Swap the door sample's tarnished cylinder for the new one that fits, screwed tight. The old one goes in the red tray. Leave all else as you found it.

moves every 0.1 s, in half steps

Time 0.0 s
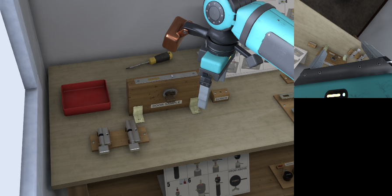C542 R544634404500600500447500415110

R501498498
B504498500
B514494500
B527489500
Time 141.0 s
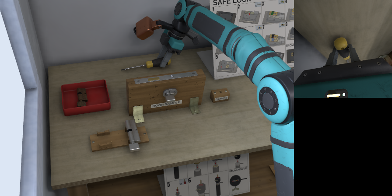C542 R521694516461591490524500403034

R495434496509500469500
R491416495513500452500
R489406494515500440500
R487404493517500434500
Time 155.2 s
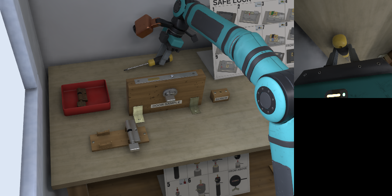C542 R520694517460591489527500404032

R503510499500500500524
hold
hold
hold
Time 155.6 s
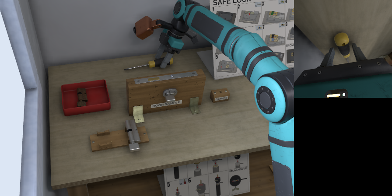C542 R520695518460591489527500404056

hold
hold
R509472499
R515444501501500498524
R521420495502500494500
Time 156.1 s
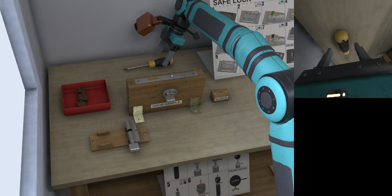C542 R522689518461591489527500404080

R520410486503500491500
R518402474505500485500
R515394465507500479500
R515390459507500475500
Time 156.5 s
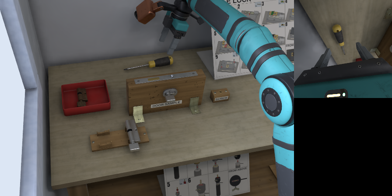C542 R525672514470595492527500404080

R514390454507500475500
R516388455507500475500
R515392459506500477500
R510426472504500482500
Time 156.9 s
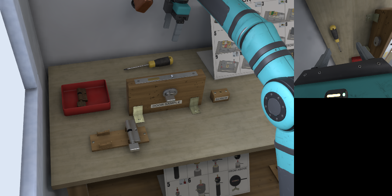C542 R527653506485599496527500404080

R504464484
hold
hold
R501496496
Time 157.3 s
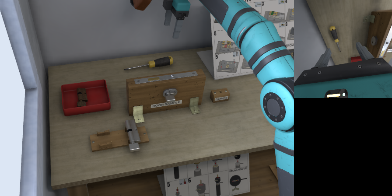C542 R528651506487599496527500404080

hold
hold
hold
hold
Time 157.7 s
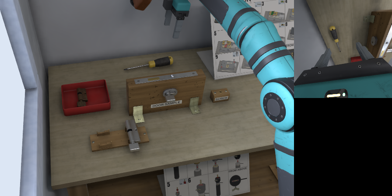C542 R528651505487599496527500404080

hold
hold
hold
hold
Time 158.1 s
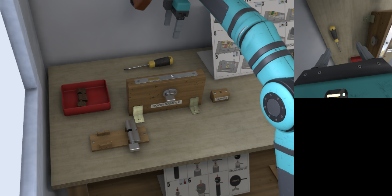C542 R528651505487599496527500404080

done
